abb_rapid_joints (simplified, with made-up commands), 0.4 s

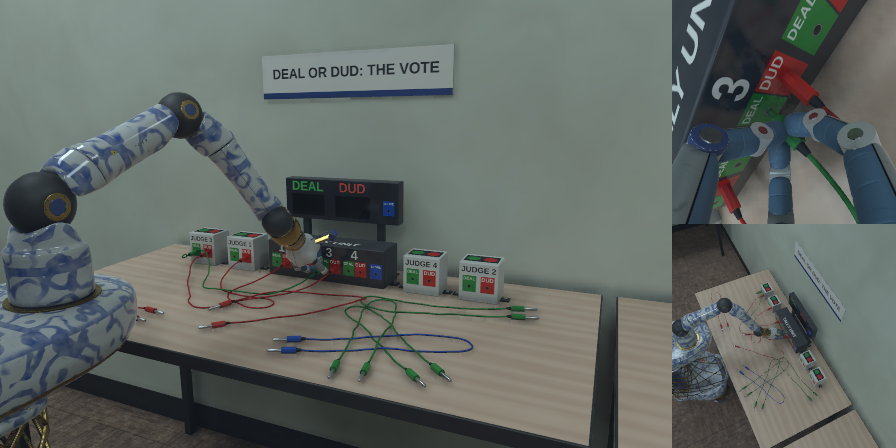R joints 9 59 -18 91 -50 -30 -133, 714 -190 49, 74 -3 -67, -67 2 -74, 3, tips 0 -5 141, 11 2 144, -12 2 144. Torso joints 506. Base. Camera -569 -875 489, 88 43 -21, 44 -90 -2
MoveAbsJ [8.5,59.5,-18.1,91.3,-49.7,-29.5,-133.3], v10, fine, tool0;
g_MoveTo 2.6;
Set_thumb [0.0,-5.3,140.8];
Set_index [10.5,2.3,143.7];
Set_middle [-11.5,2.3,143.8];
Set_torso [506.1];
Set_base [0.0,0.0,0.0];

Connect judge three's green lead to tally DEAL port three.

MoveAbsJ [8.5,59.6,-18.1,91.2,-49.6,-29.5,-133.3], v10, fine, tool0;
g_MoveTo 6.1;
Set_thumb [0.0,-7.6,141.1];
Set_index [12.8,3.3,143.9];
Set_middle [-13.7,3.4,143.9];
